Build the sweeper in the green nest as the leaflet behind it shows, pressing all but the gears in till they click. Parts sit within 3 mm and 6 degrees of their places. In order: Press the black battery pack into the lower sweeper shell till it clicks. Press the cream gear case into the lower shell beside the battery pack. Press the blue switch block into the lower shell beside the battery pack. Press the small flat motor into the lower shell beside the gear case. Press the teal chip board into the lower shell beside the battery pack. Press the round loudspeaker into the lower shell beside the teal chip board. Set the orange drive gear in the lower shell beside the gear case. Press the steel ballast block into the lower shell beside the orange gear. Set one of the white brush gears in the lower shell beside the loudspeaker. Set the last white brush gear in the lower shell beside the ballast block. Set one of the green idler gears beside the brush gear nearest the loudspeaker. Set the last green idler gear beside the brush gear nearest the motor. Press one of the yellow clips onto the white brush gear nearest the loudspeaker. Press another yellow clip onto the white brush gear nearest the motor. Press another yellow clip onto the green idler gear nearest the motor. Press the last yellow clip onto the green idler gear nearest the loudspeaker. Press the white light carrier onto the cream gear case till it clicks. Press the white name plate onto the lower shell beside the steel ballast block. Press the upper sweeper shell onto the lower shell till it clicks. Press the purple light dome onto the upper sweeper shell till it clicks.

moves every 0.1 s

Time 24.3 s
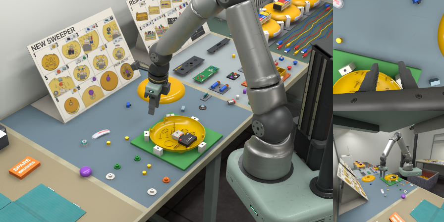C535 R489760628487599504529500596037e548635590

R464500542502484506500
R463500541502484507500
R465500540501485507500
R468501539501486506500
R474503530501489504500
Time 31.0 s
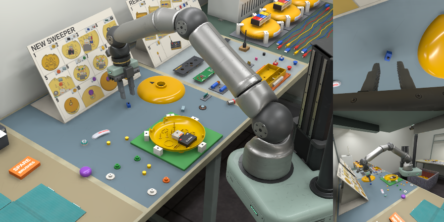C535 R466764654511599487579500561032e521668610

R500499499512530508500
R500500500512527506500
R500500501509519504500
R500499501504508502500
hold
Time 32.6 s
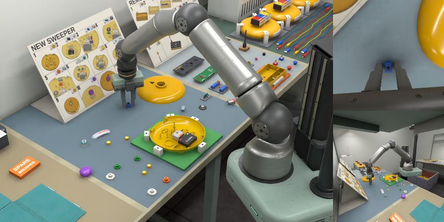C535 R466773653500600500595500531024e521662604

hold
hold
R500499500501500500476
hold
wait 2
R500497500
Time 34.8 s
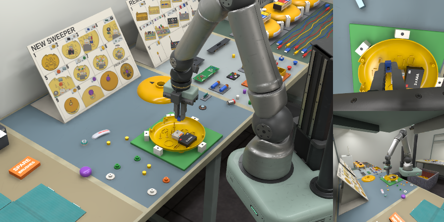C535 R516760613499600501587501451011e550628572

R527508477499513499500
R515511487500507499500
R506510495500503500500
hold
hold
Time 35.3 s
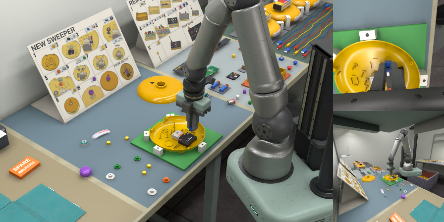C535 R524764606500600500580500440011e551627571

hold
hold
R500505500
R500509500
R500511500
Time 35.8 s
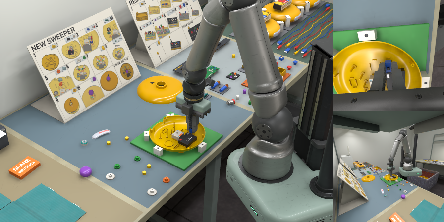C535 R524767606500600500580500440011e549628572

R500512500500499500500
R500512500
R500509500
R500509500
hold
R500506500
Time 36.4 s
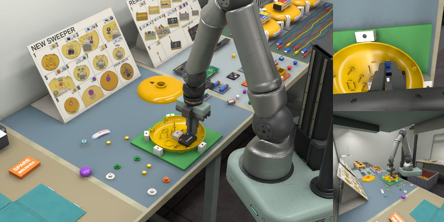C535 R524769606500600500580500441011e547629575

R500503500
R500502500
hold
hold
R500502500500500500510
R500502500500500500504
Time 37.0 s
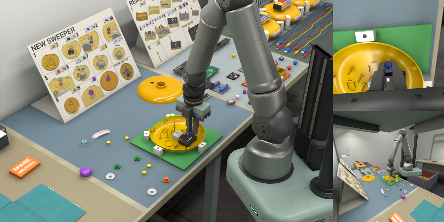C535 R524770606500600500580500441021e547629574

hold
R500501500
R500499500
R500496500
R500494500
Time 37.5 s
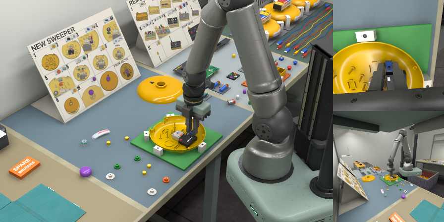C535 R524769606500600500580500441015e548629574

R500494500
R500495501
hold
hold
hold
R499500499500500500494
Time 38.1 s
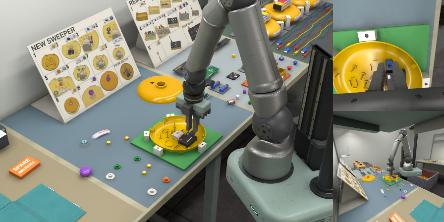C535 R524767607500600500580500441015e549628573

hold
R500500500
hold
R500502500e501501504
R500504500
R501507500
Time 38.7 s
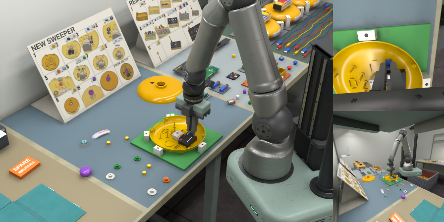C535 R524768606500600500580500441007e549628574

R500508499
R500510499
R500513499
R500514499
hold
R499500501500500500500
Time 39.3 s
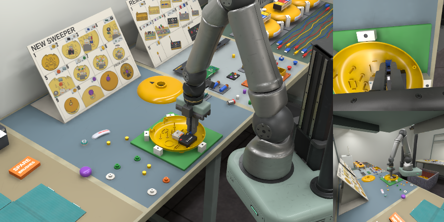C535 R524768606499600501580501440007e548628574

hold
R500501500
hold
hold
R500494500500500500525
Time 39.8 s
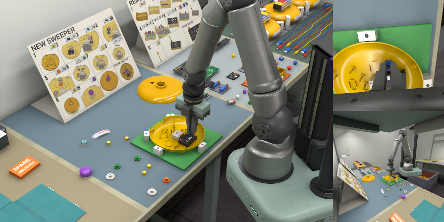C535 R524768607499600501580501440007e549628574

R502488502
R509482511500503500500
R517481523500506500500
R526488533500508500500
R531496539500509500500
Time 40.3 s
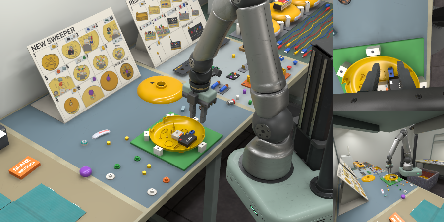C535 R531760616499600501575501434032e556626572

R532500542500509499500
R533501542500510499500
R533501541500510500500
R533500542500510500500
R533500542500510500500
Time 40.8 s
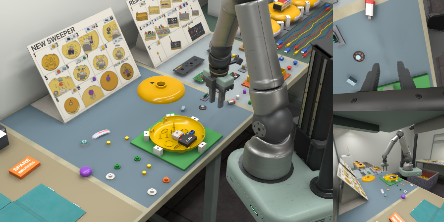C535 R547760637500600500563500423032e557630585

R532501542500509500500e506510528
R530502538500509500500e507511527
R526504533500508499500e505512525
R517507523501505499500e502511519
R509509512501503500500
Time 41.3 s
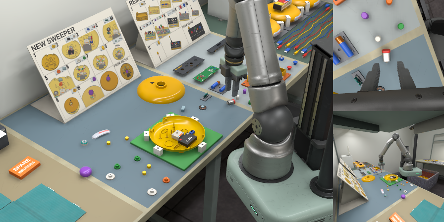C535 R562762658500600499550499413032e559636599

R504506504
hold
hold
R500505500500501500500
R500511500500502500500
